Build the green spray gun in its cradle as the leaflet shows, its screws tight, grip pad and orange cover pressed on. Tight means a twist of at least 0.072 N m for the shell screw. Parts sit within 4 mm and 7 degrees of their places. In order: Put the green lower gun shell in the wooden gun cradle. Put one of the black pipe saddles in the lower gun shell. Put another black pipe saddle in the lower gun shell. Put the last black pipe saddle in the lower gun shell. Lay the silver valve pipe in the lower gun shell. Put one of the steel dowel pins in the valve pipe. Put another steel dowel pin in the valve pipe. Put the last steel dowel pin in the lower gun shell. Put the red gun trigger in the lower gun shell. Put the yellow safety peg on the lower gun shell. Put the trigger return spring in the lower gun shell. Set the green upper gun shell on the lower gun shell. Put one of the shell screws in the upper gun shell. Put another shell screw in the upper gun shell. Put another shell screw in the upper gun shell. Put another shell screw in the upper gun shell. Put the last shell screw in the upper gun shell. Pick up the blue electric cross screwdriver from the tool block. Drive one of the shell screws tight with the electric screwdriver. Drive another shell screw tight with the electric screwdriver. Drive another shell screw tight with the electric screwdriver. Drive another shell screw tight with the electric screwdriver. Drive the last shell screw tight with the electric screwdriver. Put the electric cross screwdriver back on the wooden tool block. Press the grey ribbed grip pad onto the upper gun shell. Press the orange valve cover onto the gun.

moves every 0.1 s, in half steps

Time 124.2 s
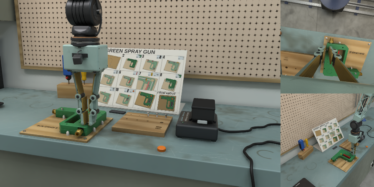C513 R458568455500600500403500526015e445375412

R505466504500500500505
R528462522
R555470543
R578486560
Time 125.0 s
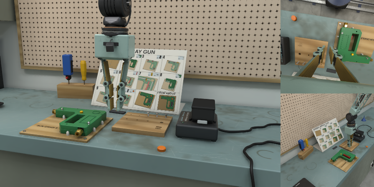C513 R481561473498600499403499526020e457379412

R593502573
R591502572
R591502569
R582512564
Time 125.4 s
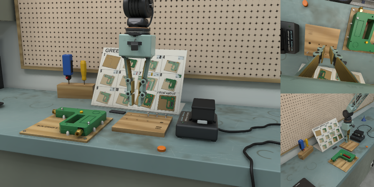C513 R499561488498600498403499526020e467389417

R570520554
R542530534
R518532516
R503522503
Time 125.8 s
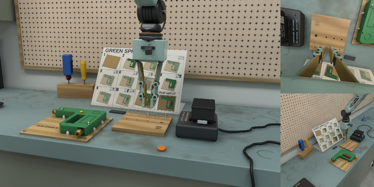C513 R509566496498600498403499526020e473398422

R500508500
hold
hold
hold
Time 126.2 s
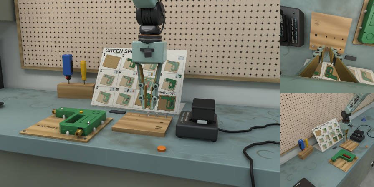C513 R509567496500600500403500526020e473398422

hold
hold
R500510500
R498520499
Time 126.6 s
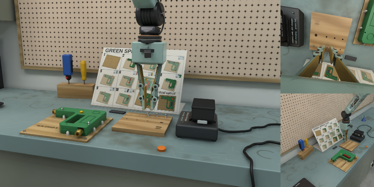C513 R509568496500600500403500526020e473398422

R498528499
R500524500
R500514500
hold
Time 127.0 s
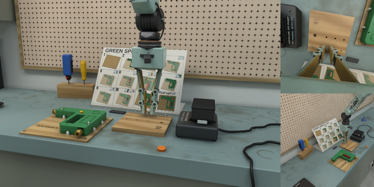C513 R509572495500600500403500526020e473401424

hold
R502500501500500500480
hold
R500500500
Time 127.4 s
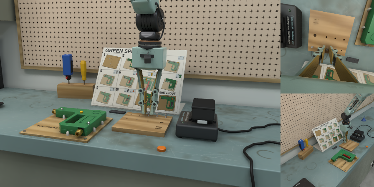C513 R509572496500600500403500526014e473401424

hold
hold
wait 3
R500478500
R497454500
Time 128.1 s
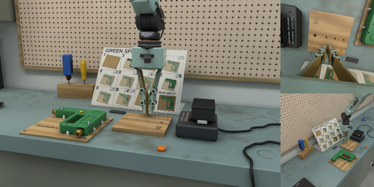C513 R509571496500600500403500526008e473400423

R476434500
R451438502
R421456505
R403476505
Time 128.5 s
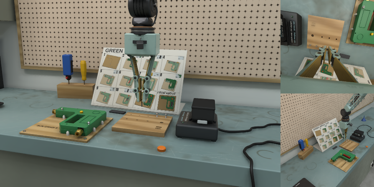C513 R500559496500600501403500526008e466391419

R394494505
R391496503
R391494506
R390496504
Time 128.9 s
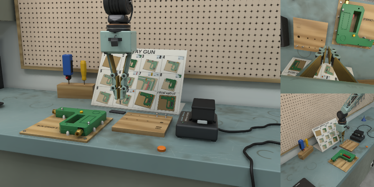C513 R478558497501600500403501526008e452386421

R393496504
R393496504
R393494504
R394496505
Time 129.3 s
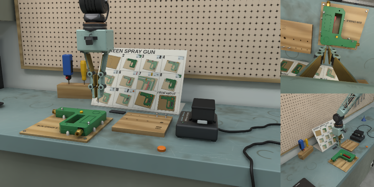C513 R456557498501600500403501526008e439383422

R403498505
R414502504
R443510501
R473518500
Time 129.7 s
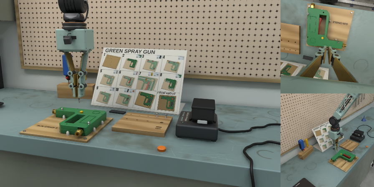C513 R438557498501600500403501526008e428382423

R494518500
hold
hold
hold
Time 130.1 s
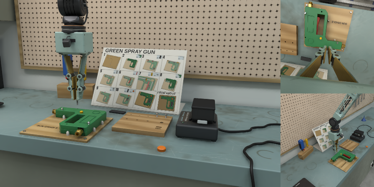C513 R438559498500600500403500526008e428384424

hold
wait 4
R500510500
R500520500501498498500
R500528500
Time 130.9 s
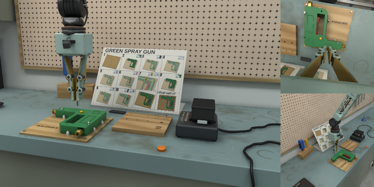C513 R438561498500600500403500525008e428385425

R498522499
R500512500
R500504500
hold
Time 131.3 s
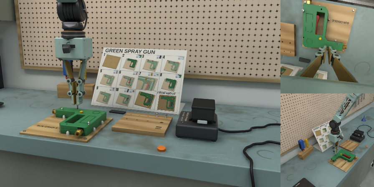C513 R438564498500600500403500525008e428386426

hold
R500512500
R500522500
R500524500
R500516500
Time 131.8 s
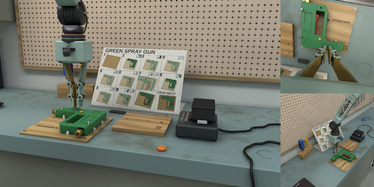C513 R438568498500600500403500525008e428389428

hold
hold
hold
R500500500500500500510
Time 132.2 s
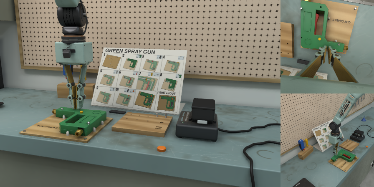C513 R438569498500600500403500525008e428389428

R500500500500500500507
hold
hold
R499492502
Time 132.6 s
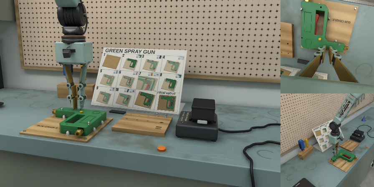C513 R438568498500600500403500525015e428389428

R500476500
R520462499500500500505
R554462497
R589478496
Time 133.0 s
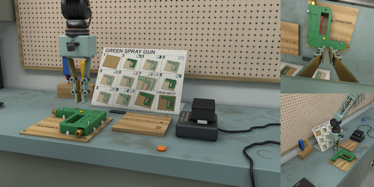C513 R444562498501600500403501525020e431385425

R610490493
R617498491
R617500491
R619500492
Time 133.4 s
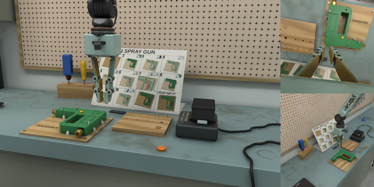C513 R468561496499600500403499525020e446386423

R619500492
R619502492
R619502492
R620502491
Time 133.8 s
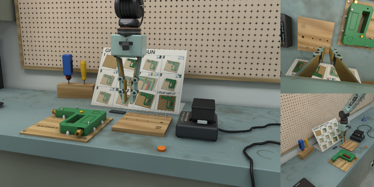C513 R492561495499600500403499525020e460390421

R620500491
R613504493
R604514493
R576524495
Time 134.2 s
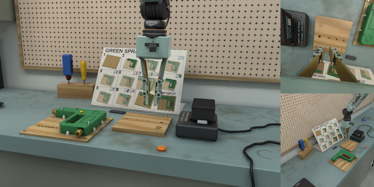C513 R515563493499600500403499525020e474395419

R540532497
R510530501
hold
hold
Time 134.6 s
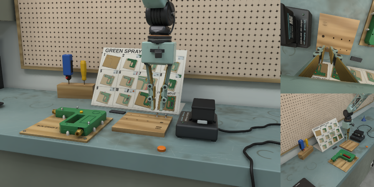C513 R518567493500600500403500525020e478399420

hold
hold
hold
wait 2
R500510500
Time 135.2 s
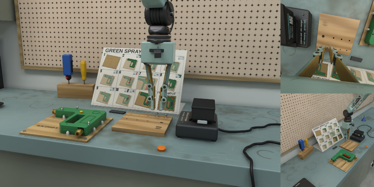C513 R518567493500600500403500525020e477399420

R500520500
R500526500
R500524500
R500514500
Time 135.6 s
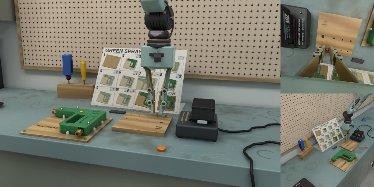C513 R518571493500600500403500525020e478402421

hold
hold
R500498500500500500480
hold
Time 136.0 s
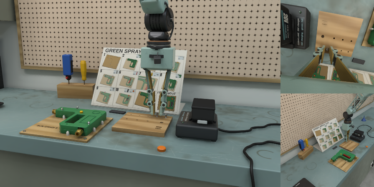C513 R518572493500600500403500525020e478402422

hold
hold
hold
hold
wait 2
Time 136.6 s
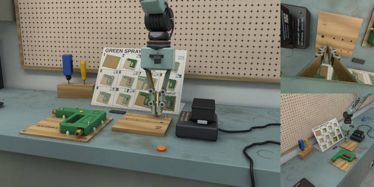C513 R518572493500600500403500525008e478402422

R500478500
R496454499
R474434493
R447436488
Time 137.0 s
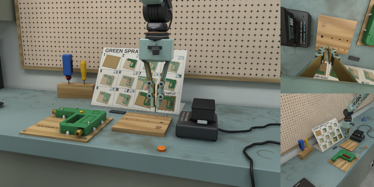C513 R515563492500600501403500525008e476396419

R415454481
R394474478
R385494476
R385494476497500503500
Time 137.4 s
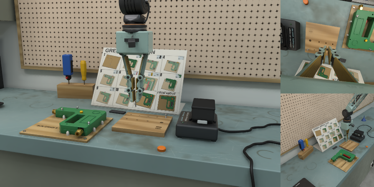C513 R493558488502600501403502525008e463385416

R386492475
R388494476
R392496477
R404498479
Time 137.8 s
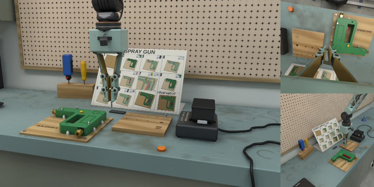C513 R471556483502600501403501525008e450378414

R435510486
R468520494
R490520499
hold
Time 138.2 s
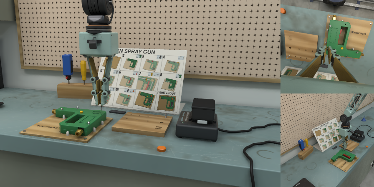C513 R464559482500600500403500525008e445378416

hold
hold
hold
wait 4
R500510500
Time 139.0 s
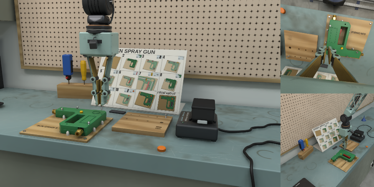C513 R464559482500600500403500525008e445378416

R503520500
R502528501
R500524500
R500514500
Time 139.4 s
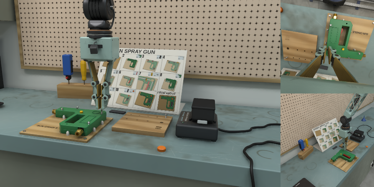C513 R465564482500600500403500525008e446381418

hold
hold
hold
R500510500
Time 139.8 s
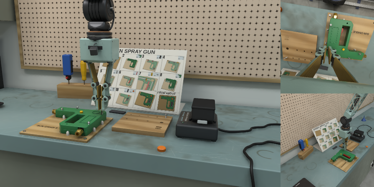C513 R465564482500600500403500525008e446382419

R500520500
R500524500
R500518500
hold
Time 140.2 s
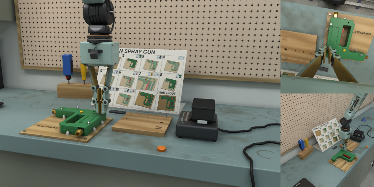C513 R465567482500600500403500525008e447384420

hold
R498502499
R498496499
R498502499
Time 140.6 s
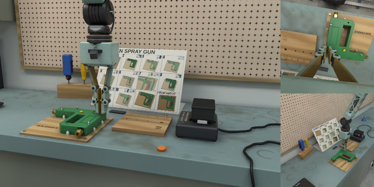C513 R464567482500600500403500525008e447383420

R500508500
R500512500
hold
hold
